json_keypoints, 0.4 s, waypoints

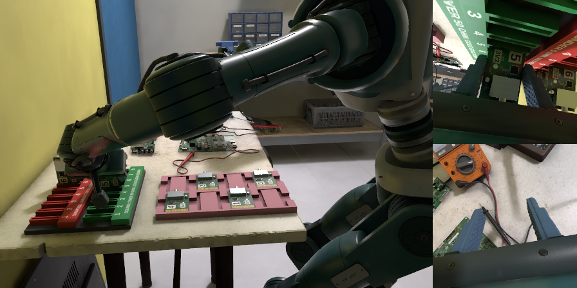R 531 -243 841, 68 -12 -72, -19 -98 -2, 58. L 520 295 771, 38 -67 -64, 87 49 0, 49. Base. Camera -43 876 1116, 42 -84 -33, -90 -44 -2
{"right": {"points": [449.7, -228.3, 928.0, 539.0, -204.3, 842.2, 524.0, -280.8, 840.6]}, "left": {"points": [474.3, 375.3, 847.6, 549.7, 311.6, 771.1, 489.8, 277.6, 771.4]}, "base": [0.0, 0.0, 0.000]}

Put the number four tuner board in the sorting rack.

{"right": {"points": [449.9, -228.4, 928.2, 539.0, -204.2, 842.2, 524.2, -280.7, 840.6]}, "left": {"points": [472.9, 378.5, 849.4, 552.6, 317.3, 772.9, 484.1, 278.4, 773.1]}, "base": [0.0, -0.2, 0.000]}
